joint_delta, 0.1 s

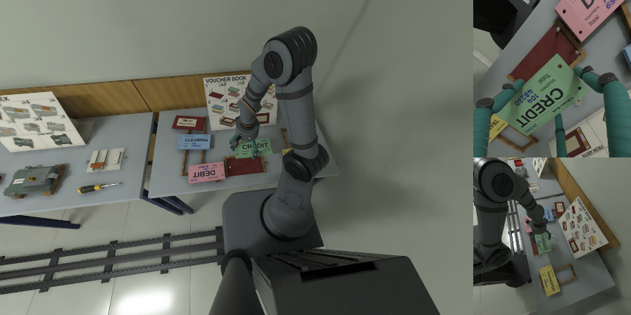R joints 29 -61 27 136 -7 20 30, 423 60 103, 0 -1 -100, 3 100 -1, 116. Torso joints 773. Base. Camera 4 162 808, 47 -6 -88, -13 -99 0

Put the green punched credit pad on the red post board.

R489487504502525494488490
